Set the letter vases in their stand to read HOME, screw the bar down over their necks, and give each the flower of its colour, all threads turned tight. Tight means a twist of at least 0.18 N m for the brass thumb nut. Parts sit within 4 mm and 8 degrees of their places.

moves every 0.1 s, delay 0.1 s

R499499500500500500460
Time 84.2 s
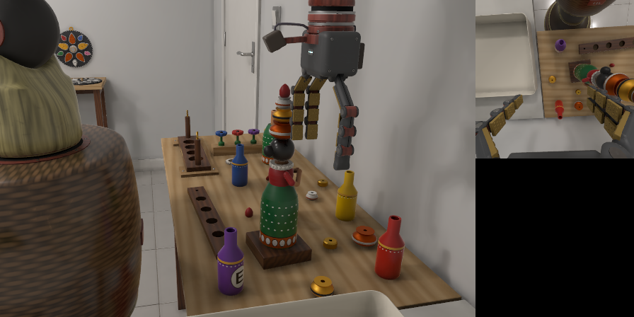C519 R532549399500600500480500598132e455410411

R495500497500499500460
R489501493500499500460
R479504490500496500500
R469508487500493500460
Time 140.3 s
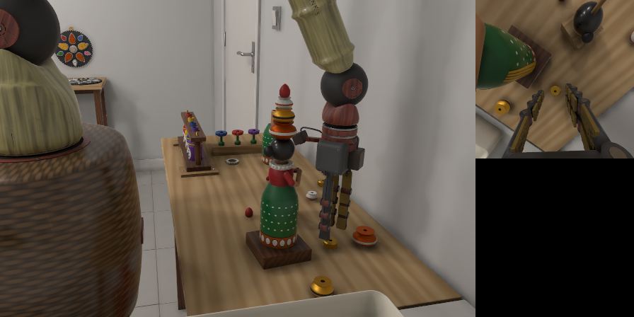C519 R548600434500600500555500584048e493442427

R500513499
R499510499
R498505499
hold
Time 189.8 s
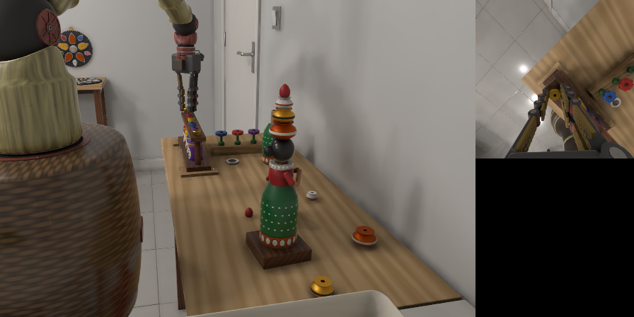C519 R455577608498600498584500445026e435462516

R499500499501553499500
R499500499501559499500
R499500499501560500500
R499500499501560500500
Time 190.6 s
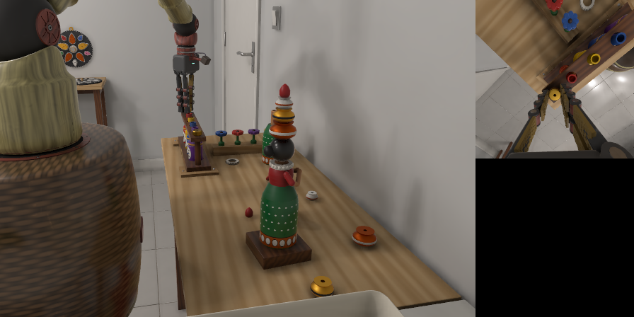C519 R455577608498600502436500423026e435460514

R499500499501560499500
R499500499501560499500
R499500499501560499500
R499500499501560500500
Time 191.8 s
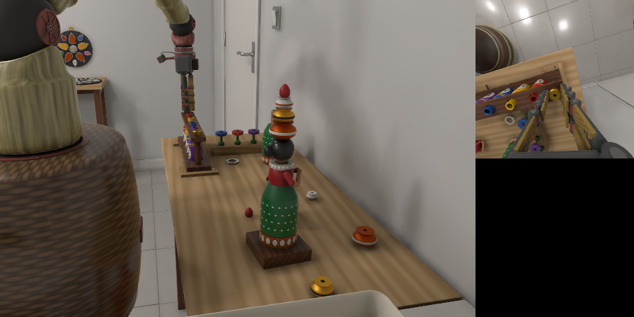C519 R455578608502600499525501597026e434462516

R499500499501560499500
R499500499501560499500
R499500499501558499500
R499500499501547499500
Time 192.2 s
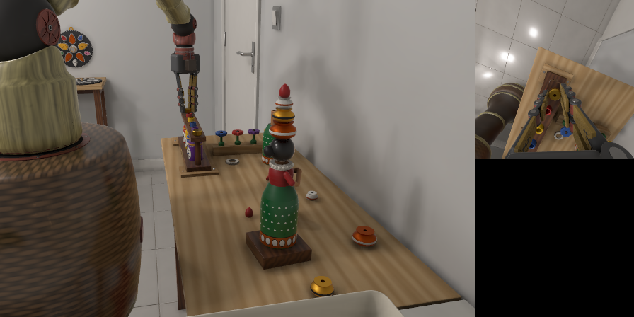C519 R455578608500600497591501542026e435463516

R499500499501534499510
R499500499500519499500
R499500499500507499500
hold
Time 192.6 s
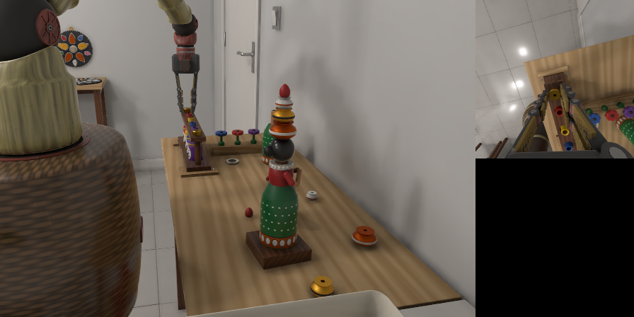C519 R455578608499600497600501500026e435463516

hold
hold
hold
hold
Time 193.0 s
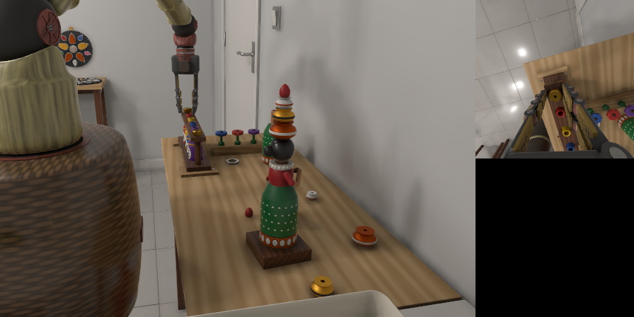C519 R455578608500600497600500500036e435463516

hold
hold
R499498498500488500500
R499498498501473501500
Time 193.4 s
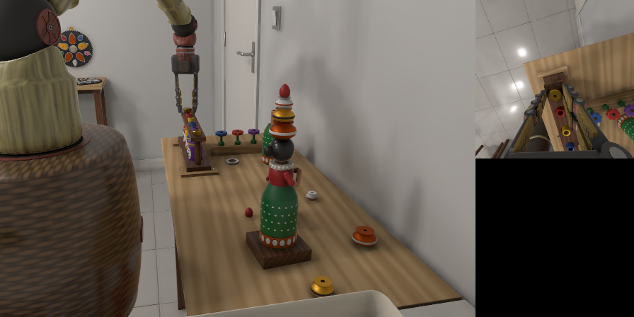C519 R455578608500600497600500507036e435463516

R499497499501458501500
R500497499501447501500
R499497499501442501500
R499498498500441501500
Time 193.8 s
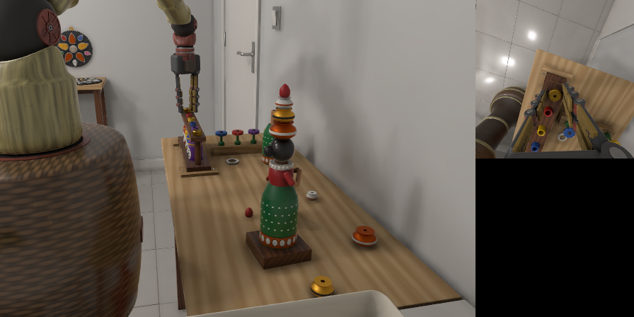C519 R455578608500600499569501573036e435462515

R499497498500440501500
R500497498500440501500
R500497498501441501500
R499498498501441500500
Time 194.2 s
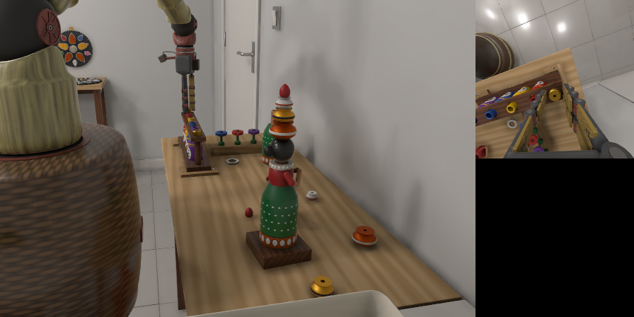C519 R455578608500600500486500599036e435461515

R499498499501441500500
R499498499500441500500
R500498499500440500500
R499498499500440500500
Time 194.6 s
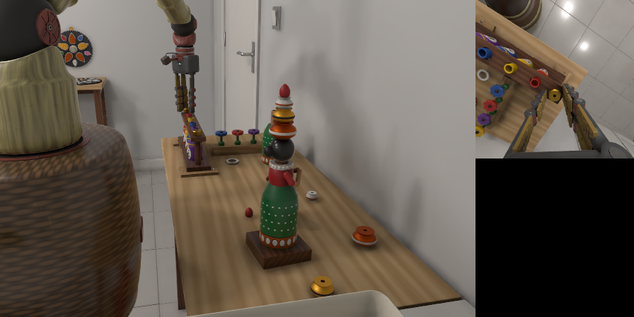C519 R455578608500600500414500551036e435461515

R499497498499441500500
R499497498499441500500
R499498499500441500500
R499499499500441500500
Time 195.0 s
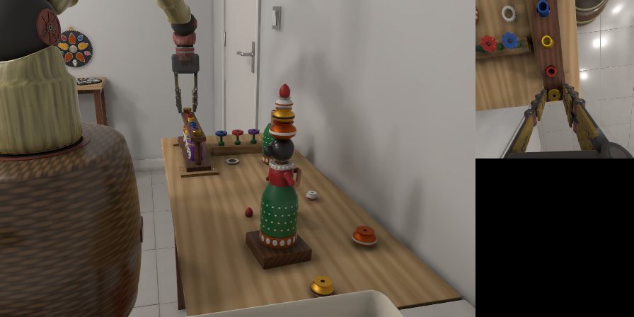C519 R455578608500600500406500465036e435461515

R499498498500440500500
R500498498500440500500
R500498499500441500500
R499498499500441500500
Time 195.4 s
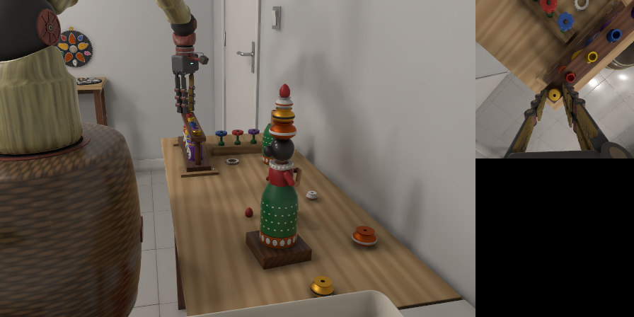C519 R455578608500600500469500405036e435461515

R499498499500441500500
R499498498499441500500
R499498498499440500500
R499498499500442500500
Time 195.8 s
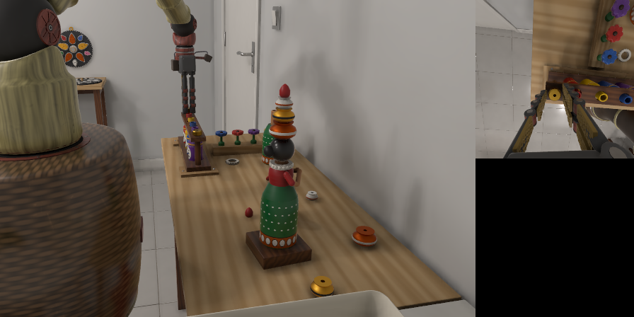C519 R455578608500600499555499417036e435461515

R499497499500453500500
R499497498500467500464
R499498498500482500500
hold
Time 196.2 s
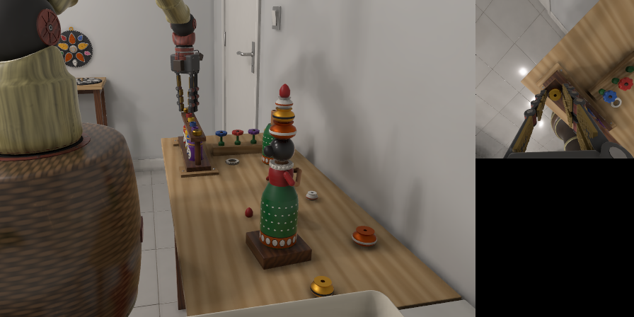C519 R455578608501600500590499456036e434461515

hold
hold
hold
hold
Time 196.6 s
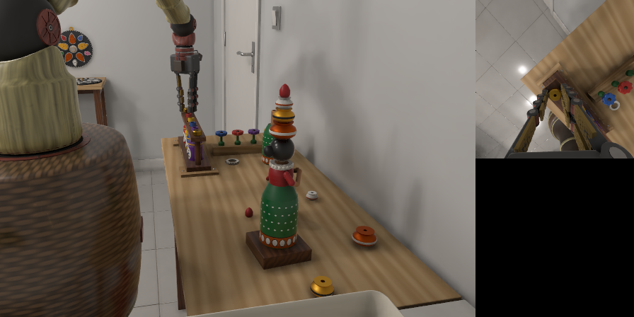C519 R455578608501600500590499456028e434461515

hold
hold
hold
hold
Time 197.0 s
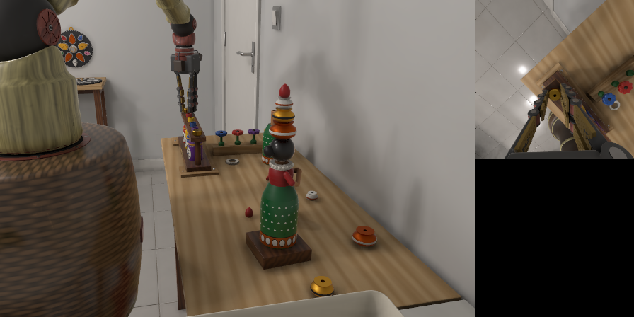C519 R455578608501600500590499456027e434461515

hold
R500498499501512500500
R500498499501527500500
R500498499500542500500
R499498498500553500500
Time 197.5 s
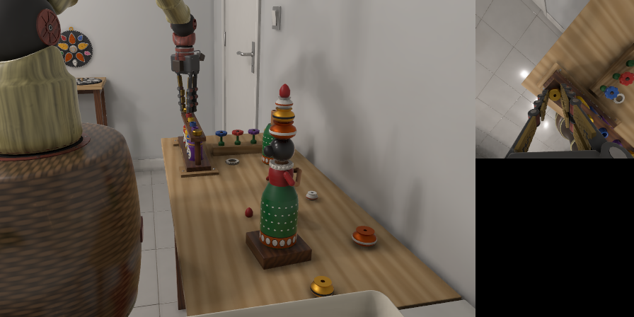C519 R455578608500600500575500433026e435461515

R499498498501558499500
R499498498501559499500
R499498498500559500500
R499498498500560500500
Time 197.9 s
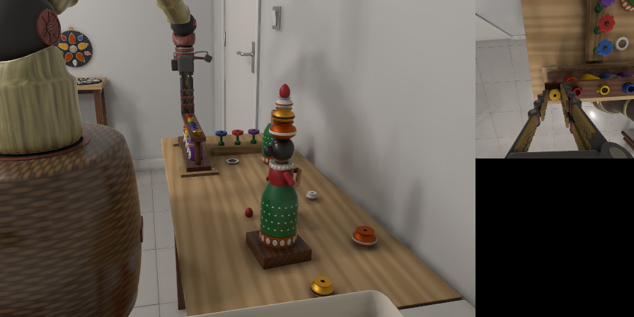C519 R455578608501600500497500400026e435461515

R499498498501560500500
R499498498501559500500
R499498498501559500500
R499498498501560500500
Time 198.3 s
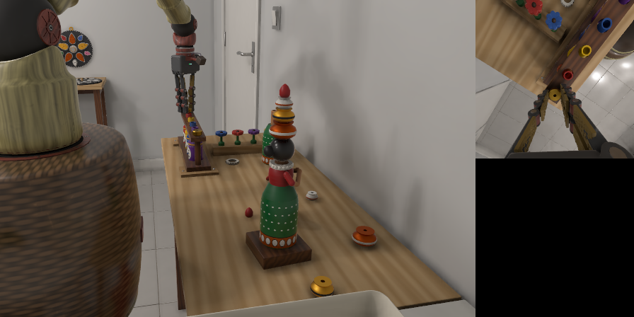C519 R455578608500600500420500440026e435461515

R499498498501560499500
R499498499500559499500
R499498499500559500500
R499498499501560500500
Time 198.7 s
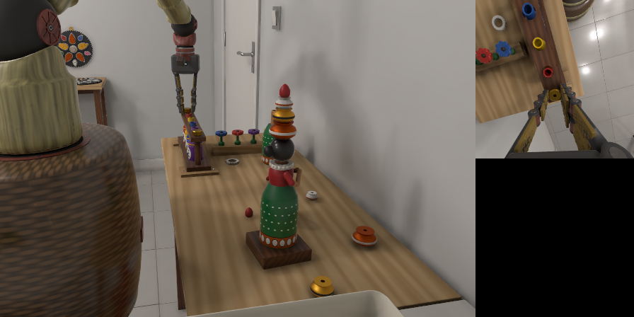C519 R455578608500600500403500525026e435461515

R499498499501560499500
R499498499501559499500
R499498499500559499500
R499498499500559500500
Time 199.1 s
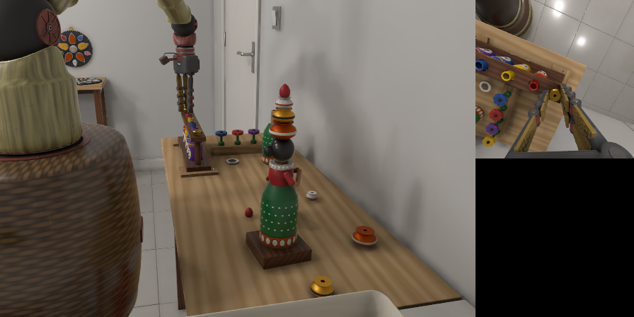C519 R455578608500600500459500591026e435461515

R499498499501560500500
R499498499501560499500
R499498499501559499500
R499498499501559500500
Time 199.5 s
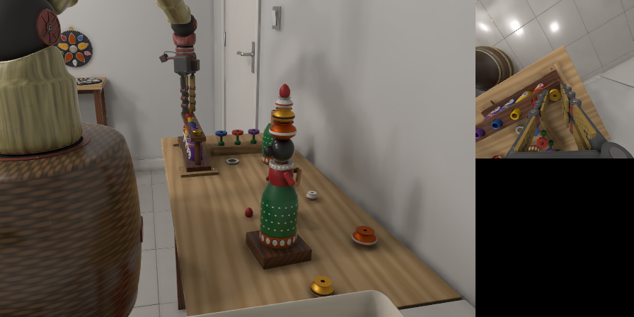C519 R455578608500600500546500589026e435461515

R500498499501560500500
R500498499501558499500
R500498499501547499500
R500498499501534499510
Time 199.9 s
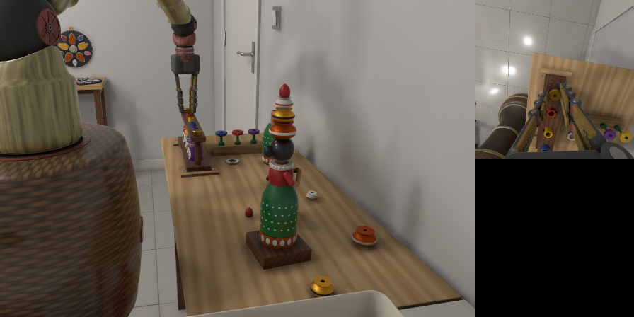C519 R455578608500600500597500523026e435461515

R500498498501518499500
hold
hold
R499498499500500500500
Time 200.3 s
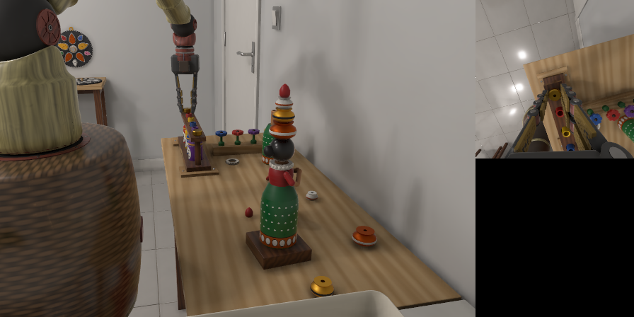C519 R455578608500600501600500500034e435460515

hold
hold
R499498498
hold
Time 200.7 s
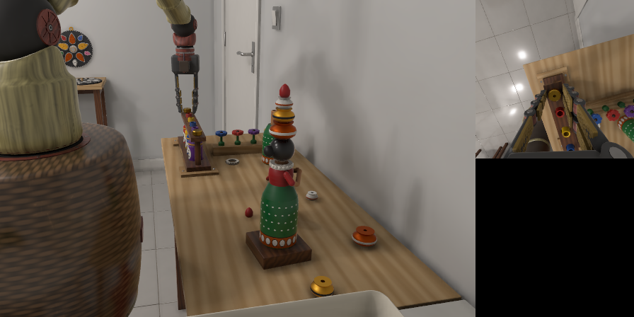C519 R455578608500600500600500500036e435461515

hold
hold
R499498498500487500500
R499498499500473500500
R499498499500459500500
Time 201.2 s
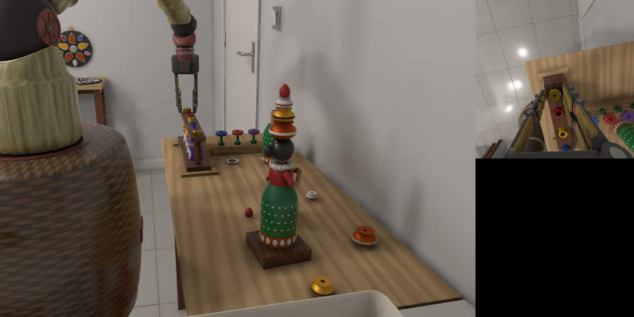C519 R455578608500600500598500520036e435461515

R499498498500447500500
R499498498500442500500
R499497498500441500500
R499498498499440500500
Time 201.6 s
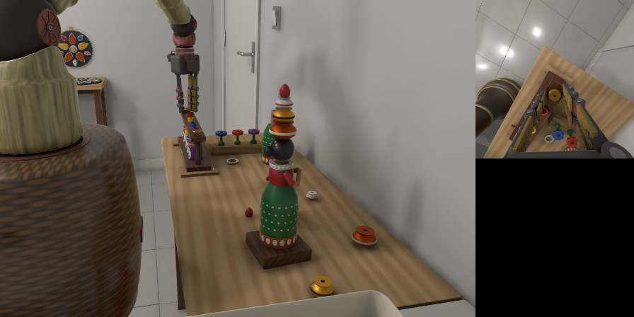C519 R455578608500600501551499586036e435460515

R500498499499440500500
R500498499500441500500
R499498499500441500500
R499498498500441500500
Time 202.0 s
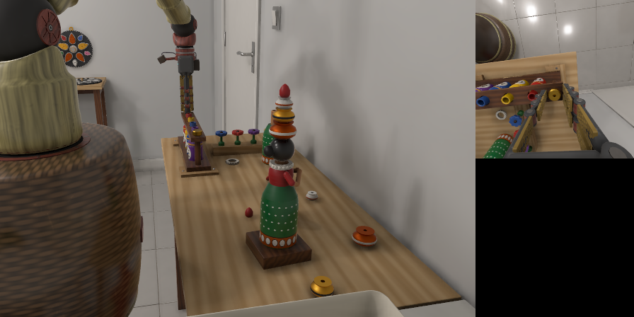C519 R455578608500600501465500594036e435460515

R499498498499440500500
R500498498499440500500
R499498499500441500500
R499498499500441500500
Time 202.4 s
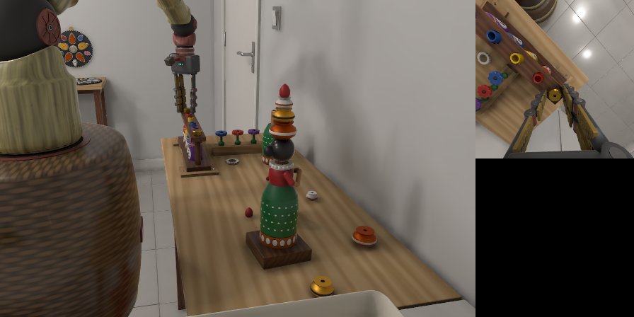C519 R455578608500600500405500530036e435461515

R499497498500441500500
R499498498499441500500
R500498499499441500500
R499498499500440500500
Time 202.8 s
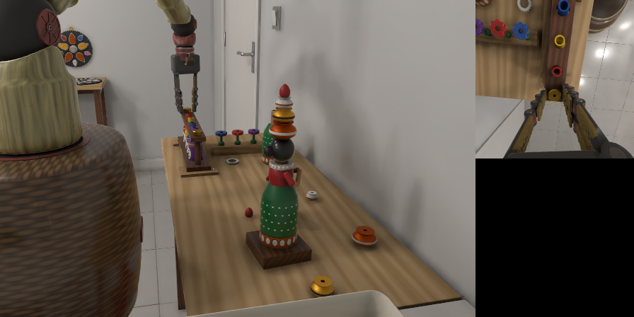C519 R455578608500600499417500445036e435461515

R499497499500440500500
R499497498500441500500
R499498498500441500500
R500498499500441500500
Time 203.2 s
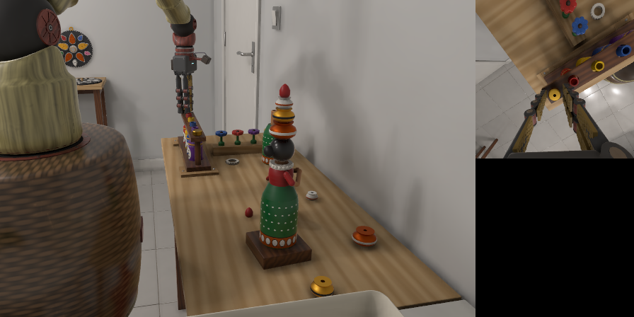C519 R455578608500600500491500400036e435460515

R499498499499441500500
R499499498499440500500
R499498498500442500500
R500497499500453500500
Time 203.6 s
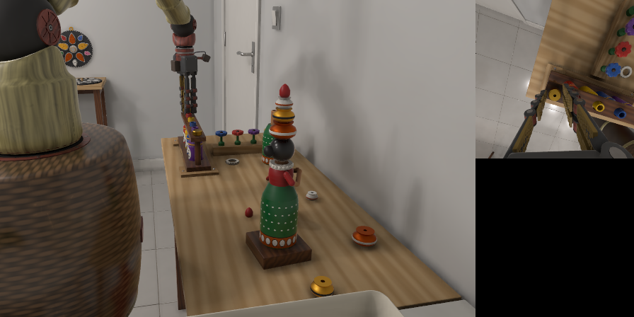C519 R455578608501600500572499430036e434461515

R499497498500467500464
R499499498500482500500
hold
hold
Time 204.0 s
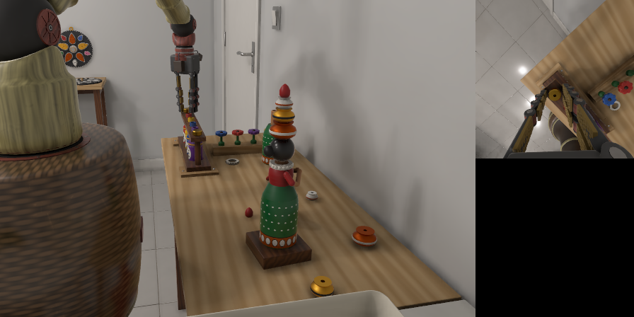C519 R455578608501600500590499456036e434461515

hold
hold
hold
hold
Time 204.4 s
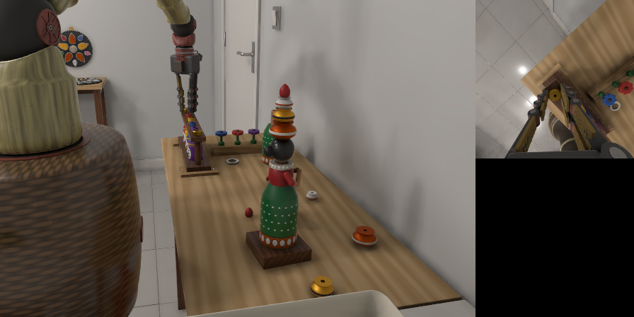C519 R455578608501600500590499456027e434460515

hold
hold
R499497498500512500500
R499497498500527500500
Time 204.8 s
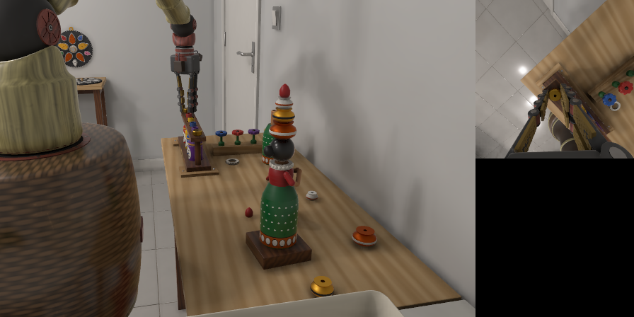C519 R455578608501600500587500450026e435460515

R499497498500542500500
R499497498500553500500
R499497498501558500500
R499497498501559500500
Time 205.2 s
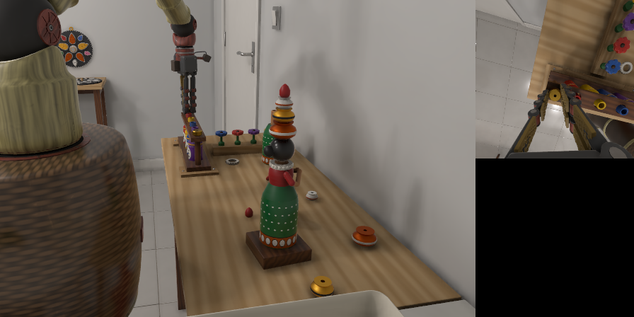C519 R455578608500600500530500405026e435461515

R499497498501559500500
R500497498500560500500
R500497498500560500500
R500497499501559499500
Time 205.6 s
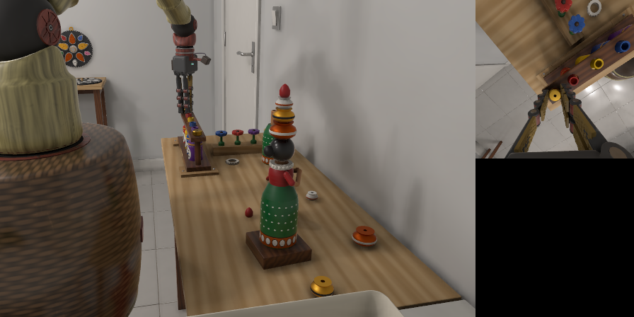C519 R455578608500600500444500417026e435461515

R499497499501559499500
R499497499501560499500
R499497499501560500500
R499497499501559500500
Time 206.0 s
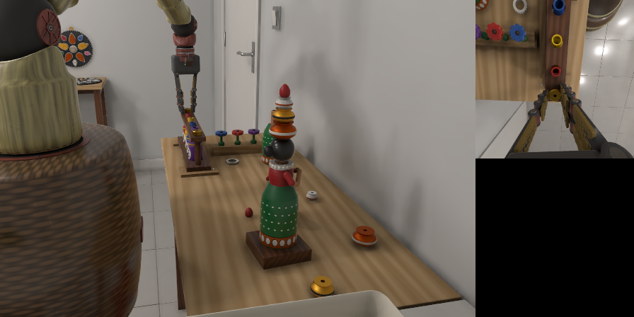C519 R455578608500600500400500492026e435461515

R499497499501559499500
R499497499501560499500
R499497499501560500500
R499497500501559500500
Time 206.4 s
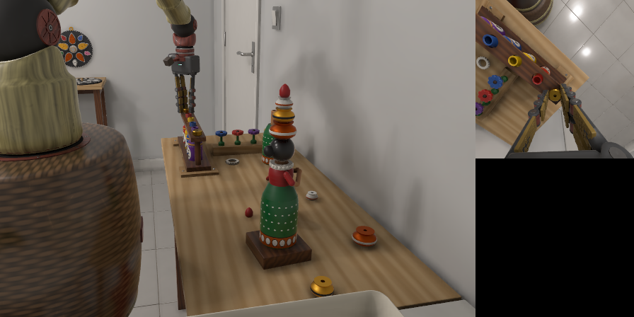C519 R455578608500600500431500573026e435461515

R500497500501559500500
R499497499501560499500
R499498499501560499500
R499498499501559500500
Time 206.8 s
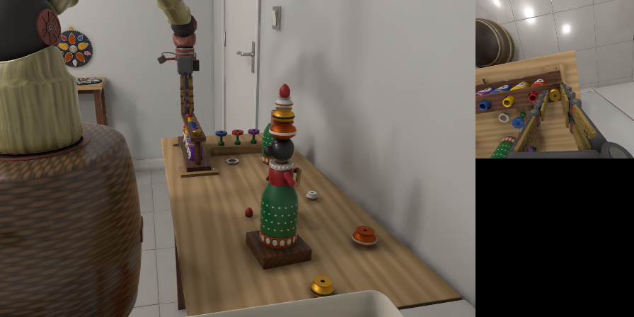C519 R455578608500600500514500599026e435461515

R499498499501559500500
R500498499501559499500
R500498499501560499500
R500498499501558499500
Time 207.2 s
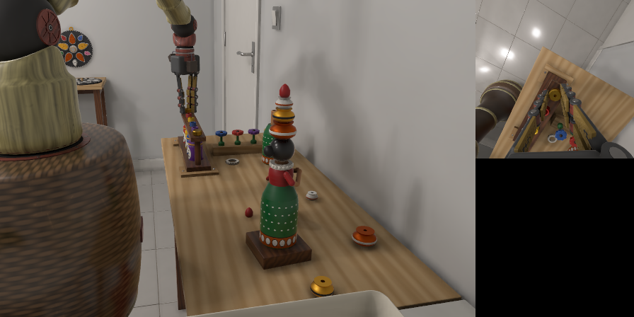C519 R455578608500600500586500551026e435461515

R500497499501547499500
R500497498501534499510
R500497498500518499500
R499497498500506499500
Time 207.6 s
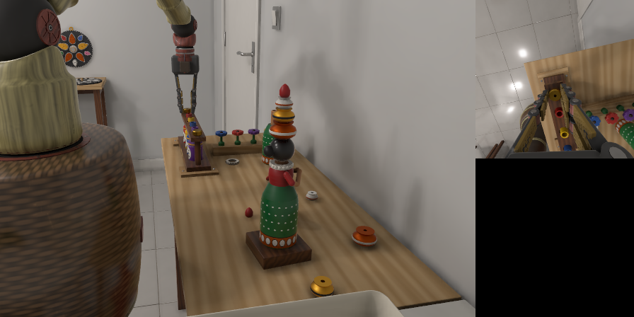C519 R455578608500600500600500501026e435461515

hold
hold
R499499498
hold
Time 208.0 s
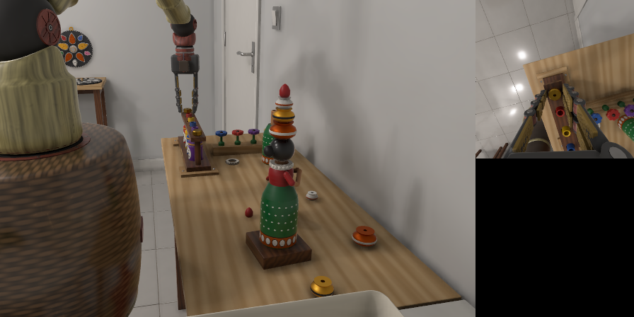C519 R455578608500600500600500500036e435461515

hold
hold
hold
R499498498500487500500
R499498498500473500500
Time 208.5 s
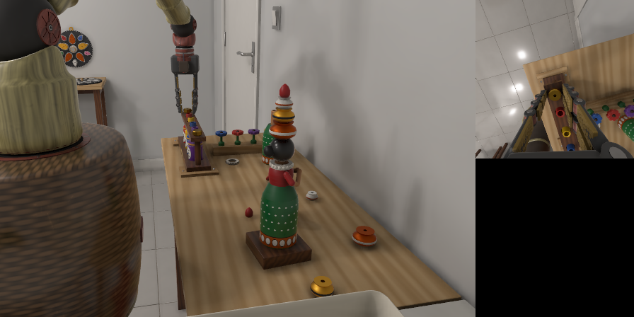C519 R455578608501600500600499502036e435461515

R499498499500458500500
R500498499500447500500
R500498498500442500500
R499498498499441500500
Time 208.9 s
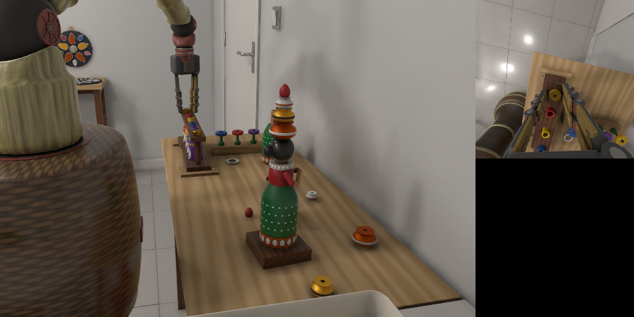C519 R455578608501600501576499564036e435460515

R499498498499441500500
R499498499500440500500
R499498499500440501500
R499497498499441500500
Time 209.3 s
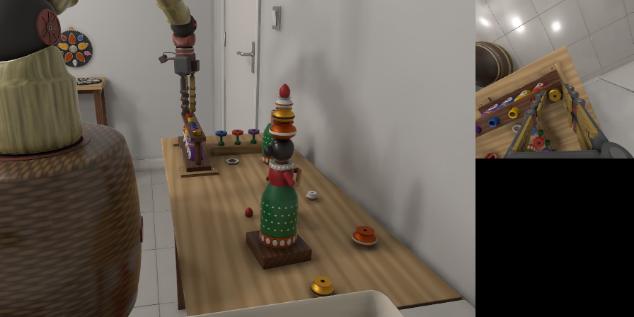C519 R455578608500600501497499600036e435461515

R500498498499441500500
R499498499500441500500
R499498498500441500500
R499497498500440500500
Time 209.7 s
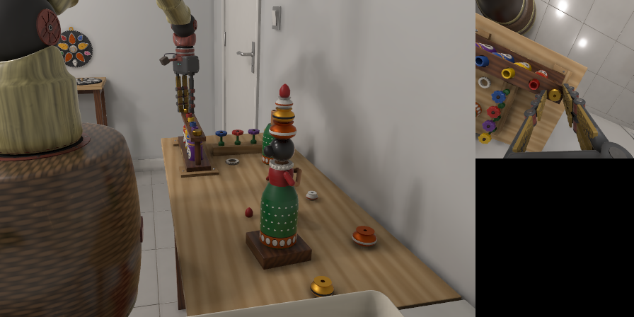C519 R455578608500600500420500561036e435461515

R499498498499440500500
R500499499499441500500
R500498499500441500500
R499497499500441500500
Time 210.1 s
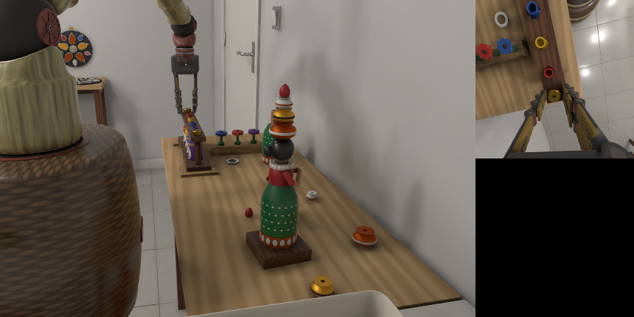C519 R455579608500600500403500475036e435461515

R499497498500441500500
R499498498500440500500
R500498499500440500500
R499498499499441500500
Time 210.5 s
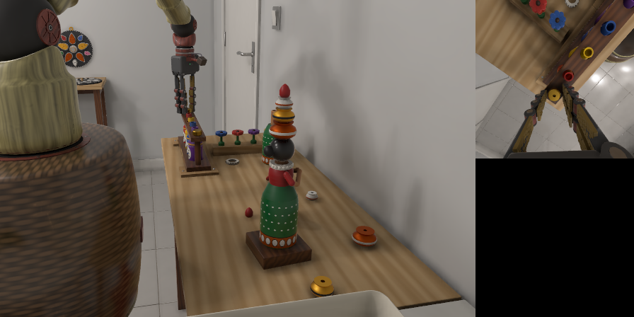C519 R455578608500600500459500409036e435461515

R499498499499441500500
R499498499500441500500
R499497498500441500500
R499497498500442500500
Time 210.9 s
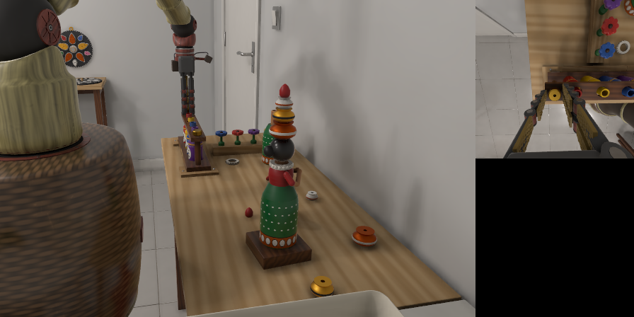C519 R455578608501600500545500411036e435461515

R499498499500453500500
R499499498500466500464
R499498498500482500500
hold
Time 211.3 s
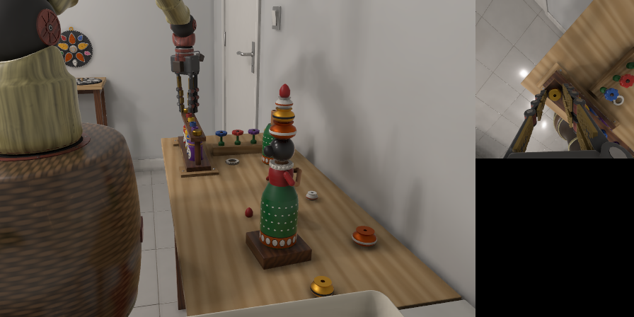C519 R455578608501600500589499455036e434460515

hold
R500498499500500500500
hold
hold
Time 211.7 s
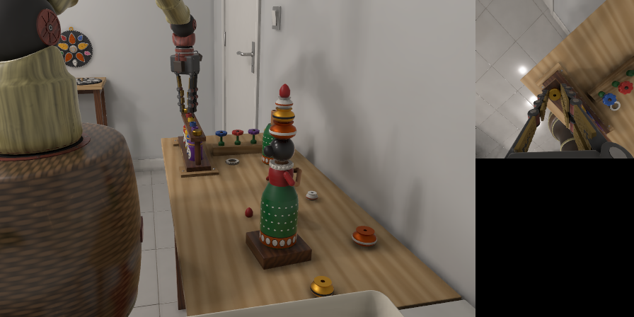C519 R455578608501600500590499456027e435461515

hold
hold
hold
R499498499500512500500
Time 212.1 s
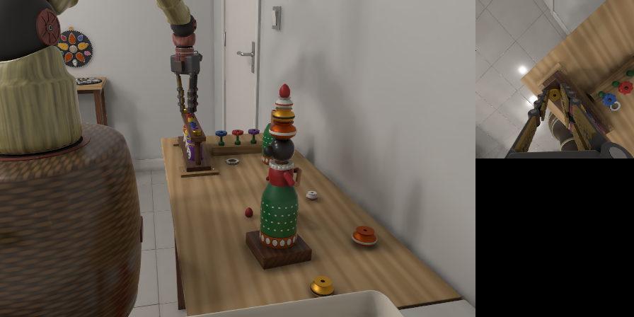C519 R455578608501600500590499456026e435461515

R499498499500527500500
R499498499501542500500
R499498498501553500500
R500498498501558500500
